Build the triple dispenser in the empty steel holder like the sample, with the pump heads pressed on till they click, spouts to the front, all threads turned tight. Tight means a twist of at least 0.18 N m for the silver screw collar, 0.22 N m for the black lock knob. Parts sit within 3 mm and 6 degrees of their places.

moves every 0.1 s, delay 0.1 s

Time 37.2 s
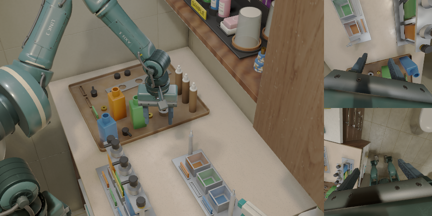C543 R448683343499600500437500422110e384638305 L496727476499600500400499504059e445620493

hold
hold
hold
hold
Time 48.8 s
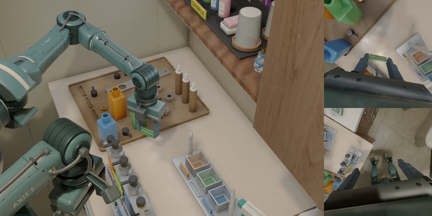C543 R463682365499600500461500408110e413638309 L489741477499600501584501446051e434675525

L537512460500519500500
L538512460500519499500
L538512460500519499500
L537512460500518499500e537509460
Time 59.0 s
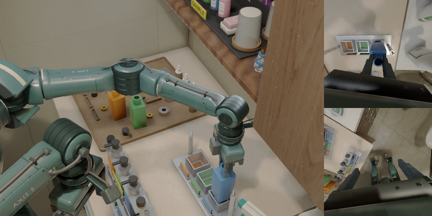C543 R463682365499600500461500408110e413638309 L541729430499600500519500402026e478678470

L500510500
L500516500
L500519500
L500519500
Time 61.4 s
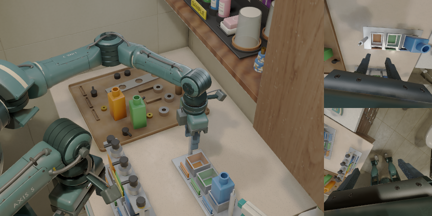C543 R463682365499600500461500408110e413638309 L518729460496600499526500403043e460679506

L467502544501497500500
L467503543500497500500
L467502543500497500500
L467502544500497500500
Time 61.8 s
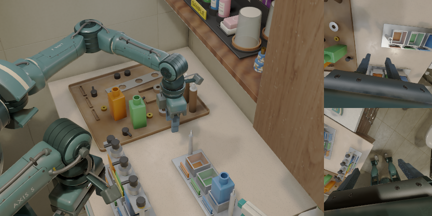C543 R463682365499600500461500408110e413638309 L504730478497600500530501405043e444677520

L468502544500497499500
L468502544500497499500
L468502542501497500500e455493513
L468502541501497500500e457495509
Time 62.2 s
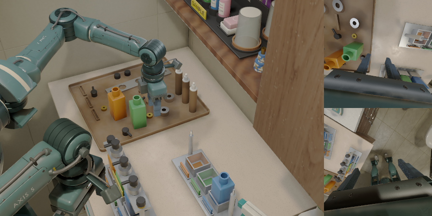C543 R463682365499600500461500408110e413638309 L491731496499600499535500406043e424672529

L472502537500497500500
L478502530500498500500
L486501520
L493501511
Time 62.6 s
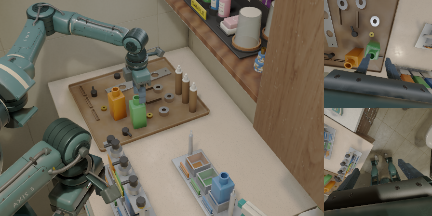C543 R463682365499600500461500408110e413638309 L479732512499600500538500408043e408670532

L497500504
L499500501500499500500
hold
hold
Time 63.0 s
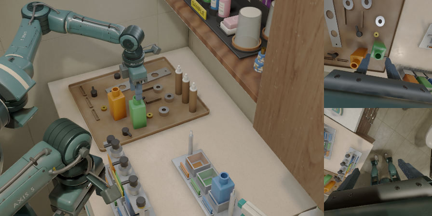C543 R463682365499600500461500408110e413638309 L477732514499600500539500408043e405669532

L500508500
L500515500
L501519500
L501517500
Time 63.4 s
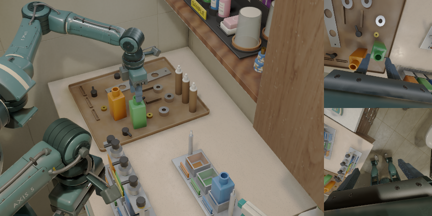C543 R463682364499600500461500408110e413638309 L477735514499600500539500408043e405669532

L500512500
L500507500
hold
hold
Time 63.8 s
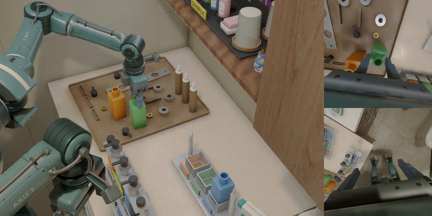C543 R463682365499600500461500408110e413638309 L477740514499600500539500408043e406669532

hold
L500500500500500500479
hold
hold
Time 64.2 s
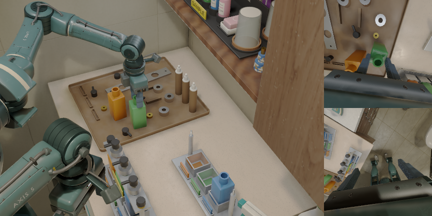C543 R463682365499600500461500408110e413638309 L477741514499600500539500408037e406669532

hold
hold
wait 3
L502488496500501500500
L506477490500503500500
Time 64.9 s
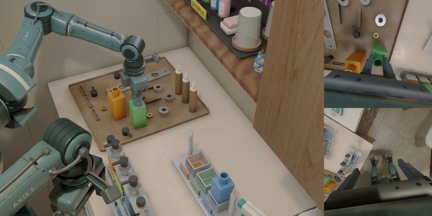C543 R463682365499600500461500408110e413638309 L477741514499600500539500408026e406669532

L516477475500507500500e518507499
L525484461500511500500
L530489455500513500500
L531490453500513500500
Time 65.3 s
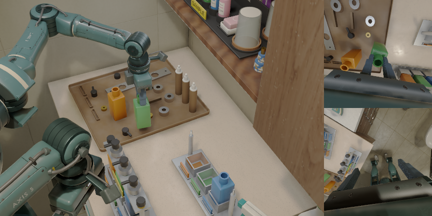C543 R463682365499600500461500408110e413638309 L483733505499600500530500405026e413671531

L530491453500513500500
L530491452500514500500
L530492453500514499500
L531491453500513499500
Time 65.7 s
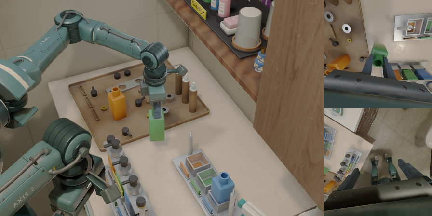C543 R463682365499600500461500408110e413638309 L496729486499600500511501401026e433674526

L532493455
L535494456500500500500
L539497459500490500500
L541498461500482500500e539500461
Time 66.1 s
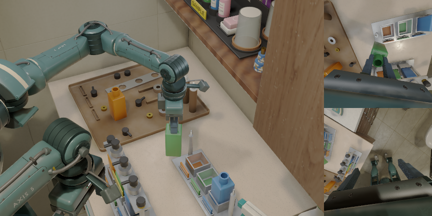C543 R463682365499600500461500408110e413638309 L509726467499600501501501400026e452677514

L542500464500475499500
L541501467500472499500
L535502474500474499500
L526502481500480499500
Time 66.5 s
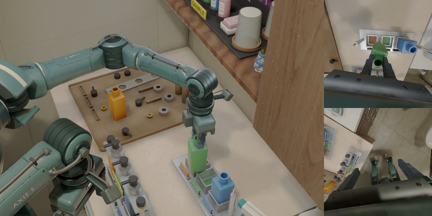C543 R463682364499600500461500408110e413638309 L526726451498600500532501405026e467678496

L514502491500489499500
L505503497
L501504500
L500505501
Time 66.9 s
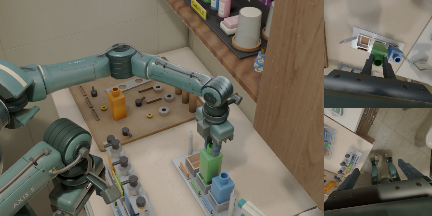C543 R463682365499600500461500408110e413638309 L533727446499600500549501413026e472678488

hold
hold
hold
L500501500
L500503500
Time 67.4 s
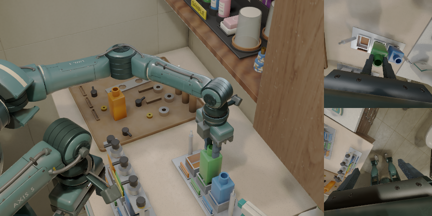C543 R463682365499600500461500408110e413638309 L533728446499600500549501413026e472679488

L500505500
L500506500
L500510500
L500515500
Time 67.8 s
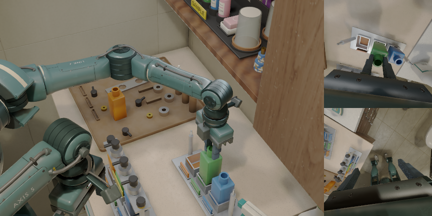C543 R463682365499600500461500408110e413638309 L533730446499600500549501413026e472679488

L500519500
L500519500
L500514500
L500508500
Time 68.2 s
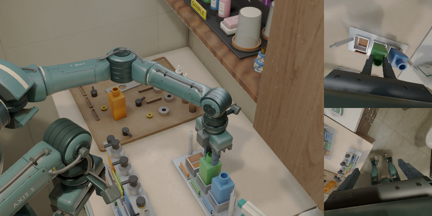C543 R463682365499600500461500408110e413638309 L533737446499600500549501413026e472682488

hold
hold
L500501500500500500510
hold
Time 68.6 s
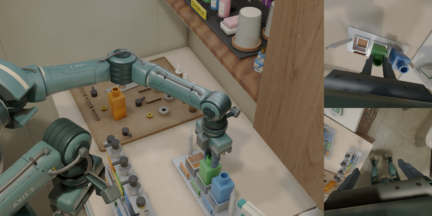C543 R463682365499600500461500408110e413638309 L533739446499600500549501413026e472683488

hold
hold
L500492500
L500480500
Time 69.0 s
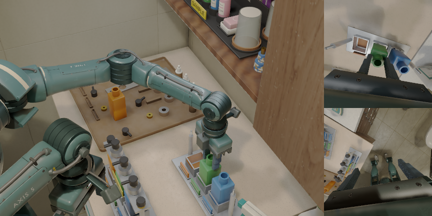C543 R463682365499600500461500408110e413638309 L533739446499600500549501413036e472683488

L493472506499499502500
L480474517497499506500
L470483529496499506507e481492534
L464493537497501504500e472493543
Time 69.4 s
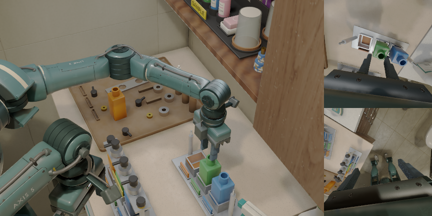C543 R463682364499600500461500408110e413638309 L530730449496600499549501413036e470680492

L461500541499502501500
L461503541501502500500
L461503542501502499500
L462503541
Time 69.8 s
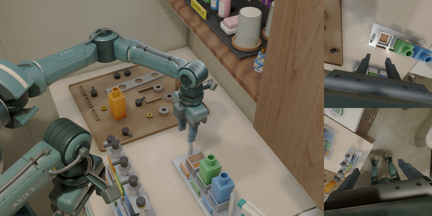C543 R463682365499600500461500408110e413638309 L514728465493600497548500412043e456678510

L461503542501502500500
L461503542501502500500
L462502541501502499500
L462503541501502499500
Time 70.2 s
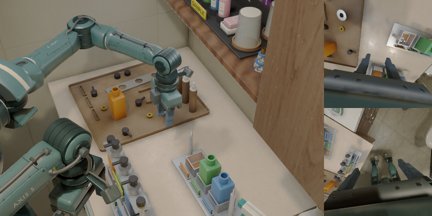C543 R463682365499600500461500408110e413638309 L498729483495600498545501411043e438675524

L461503541501502499500e448491517
L461503541500502499500
L462502542500502499500
L462502541501502500500
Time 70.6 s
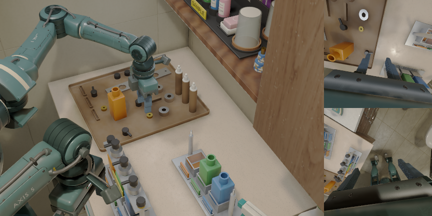C543 R463682365499600500461500408110e413638309 L482730500497600499543500410043e415671531

L462503540501502499500
L463503540501502499500e453494497
L467502536e457499496
L474502528500501499500e469499495
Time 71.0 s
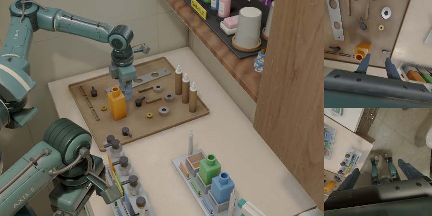C543 R463682364499600500461500408110e413638309 L467731517499600500540500408043e394667531

L483501519e480497496
L491501510e490500498
L497500504e497499499
Le500500500
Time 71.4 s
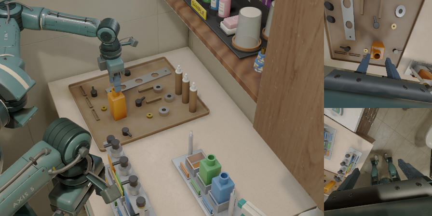C543 R463682365499600500461500408110e413638309 L459732525500600499539500408043e385666530

hold
hold
hold
L500508499500501500500
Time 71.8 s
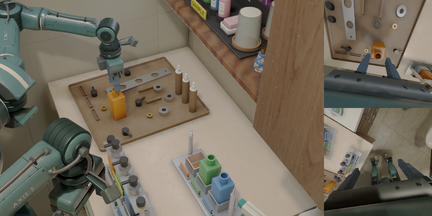C543 R463682365499600500461500408110e413638309 L458732525500600500539500408043e384666530

L500515499
L500519500
L500517500
L500512500
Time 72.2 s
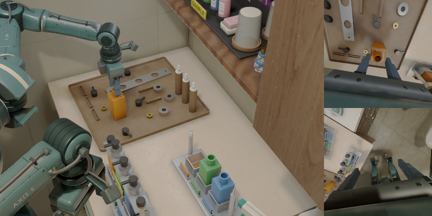C543 R463682365499600500461500408110e413638309 L458737525500600500539500408043e385667530

L501507500
hold
hold
hold
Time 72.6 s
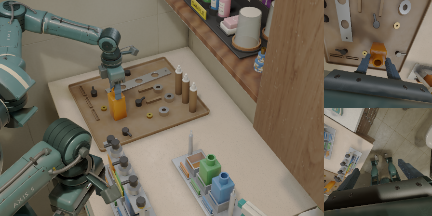C543 R463682365499600500461500408110e413638309 L459741525499600500539500408043e386667530

L499500500500500500479
hold
L500500500
hold
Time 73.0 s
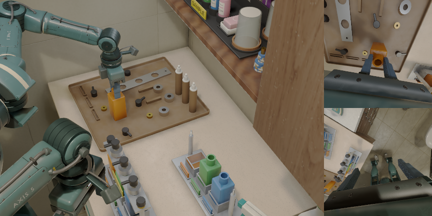C543 R463682365499600500461500408110e413638309 L458741525500600500539500408027e386667530

hold
hold
L500500500500500500496
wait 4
L502487497500498500500
L505474493500495500500
L511473483501490500500
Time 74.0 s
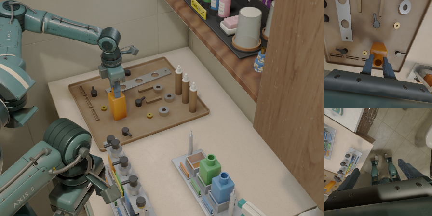C543 R463682365499600500461500408110e413638309 L459739525500600499539500408026e386667530

L518480473500485500500e521502503
L528487464500487500500e533506505
L534491458500491500500e545507504
L537493455e551507502
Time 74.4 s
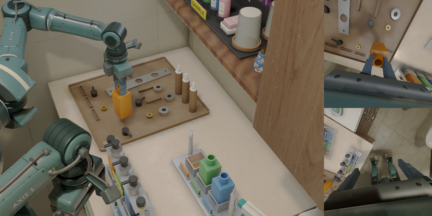C543 R463682364499600500461500408110e413638309 L466730515499600500554500416026e393667531

L537495455e554509498
L538495456499501500500
L537496456499502500500
L538496456
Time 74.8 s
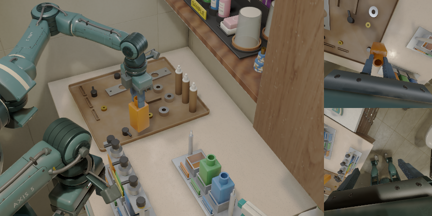C543 R463682365499600500461500408110e413638309 L481727496499600500557501418026e416670531

L538496455500502499500
L538496455500502499500
L538497455500503499500
L539496457500503500500
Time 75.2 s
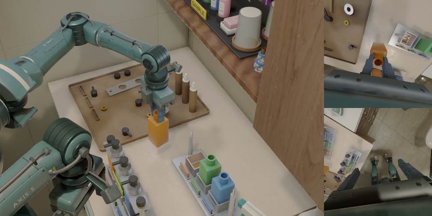C543 R463682365499600500461500408110e413638309 L497726478499600500554501416026e438675523

L539497460500504500500
L544499472500509499500
L545502486500514499500e530500470
L537503499499514499500e519499479
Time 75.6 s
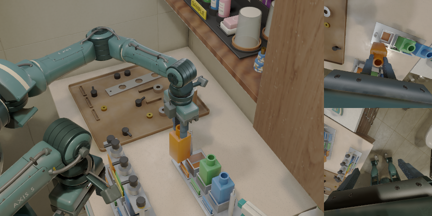C543 R463682364499600500461500408110e413638309 L514725462499600500548501412026e457679509

L525502505499512499500
L512503506500507499500
L504504503
L500505501
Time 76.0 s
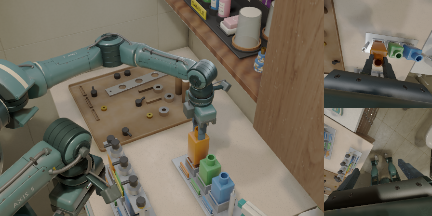C543 R463682365499600500461500408110e413638309 L526726462499600499533500406026e463679503

L500504501
hold
L500501500
hold
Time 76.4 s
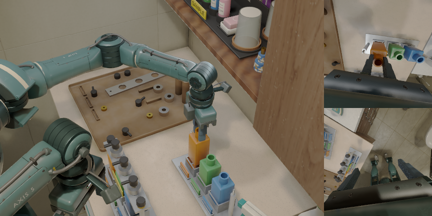C543 R463682365499600500461500408110e413638309 L526728463500600500533500406026e463679503

hold
L500501500
L500503500
L500504500
L500506500
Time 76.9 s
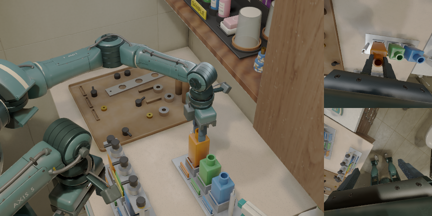C543 R463682365499600500461500408110e413638309 L526729462500600500533500406026e463680503

L500511500
L500516500
L500519500
L500519500
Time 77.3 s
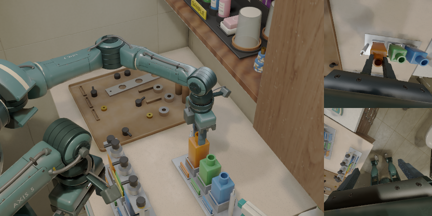C543 R463682365499600500461500408110e413638309 L526733462500600500533500406026e463681503

L500514500
L500507501
L500502500
hold
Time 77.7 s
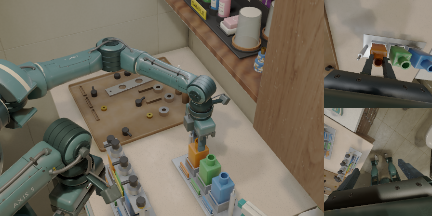C543 R463682365499600500461500408110e413638309 L526739462500600500533500406026e462683503

hold
L500501500500500500510
hold
hold
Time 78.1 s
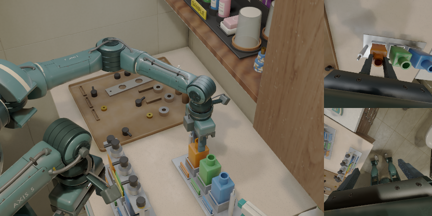C543 R463682365499600500461500408110e413638309 L526739462500600500533500406034e462683503

hold
L500492501
L499478502500499500500
L496472509500495500500
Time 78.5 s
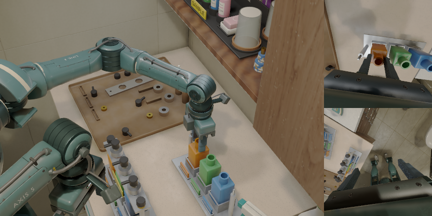C543 R463682365499600500461500408110e413638309 L526737463500600500533500406036e462683503

L491477520500487500500
L486487534500483500524
L481496545500484500500
L477505550500489501500
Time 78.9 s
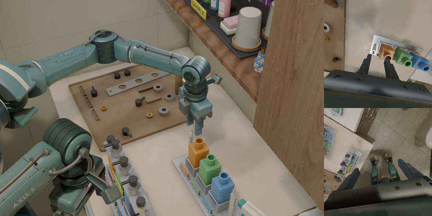C543 R463682364499600500461500408110e413638309 L521729473500600500549500413041e458680508

L476511552500494501500
L476514552
L476515552500500500500
L476515551500501500500
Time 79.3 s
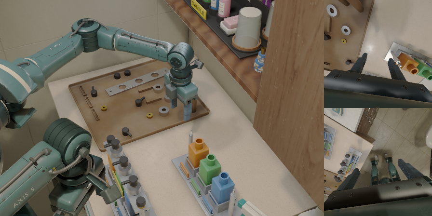C543 R463682365499600500461500408110e413638309 L511733494500600500556500417060e444677520

L476516552
L476517552500502500500
L476516552e472492511
L476516552e475496509
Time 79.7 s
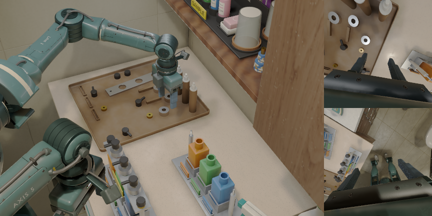C543 R463682365499600500461500408110e413638309 L501740516500600500554500416060e430673527

L476515551500501500500e479495506
L476516552e483495505
L476516551501502501500
L477516551
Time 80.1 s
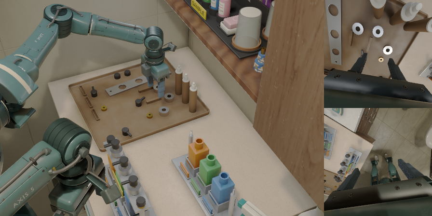C543 R463682365499600500461500408110e413638309 L491747537500600500553500415060e421670530

L475516552500501500500
L476515551500501500500
L476515551500502500500
L479514545
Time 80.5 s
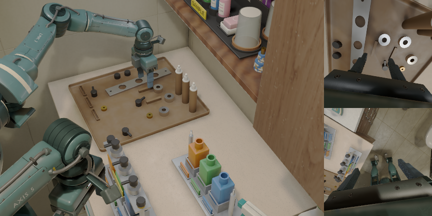C543 R463682365499600500461500408110e413638309 L481753559499600499552500414060e418670530

L484511535
L490507523501501500500
L495504513
L498502505
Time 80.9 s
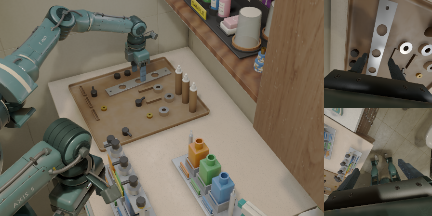C543 R463682365499600500461500408110e413638309 L476757571500600499551500414060e421672530

hold
hold
L500508500
L500516501
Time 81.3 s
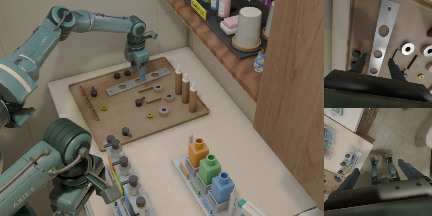C543 R463682365499600500461500408110e413638309 L475757573500600500550500414060e422673530

L500519501
L500517501
L500512500
L500507500
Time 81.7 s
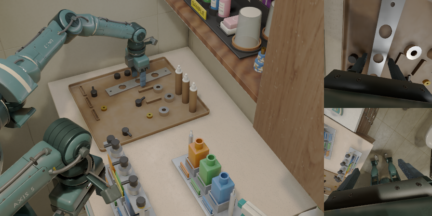C543 R463682365499600500461500408110e413638309 L475765573500600500550500414060e426675529

hold
hold
hold
L500500500499499500475
hold
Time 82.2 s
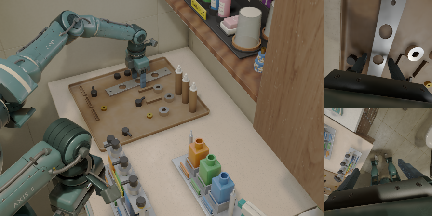C543 R463682365499600500461500408110e413638309 L475766573500600500550500414060e427675528

L500500499500500500500
hold
hold
hold
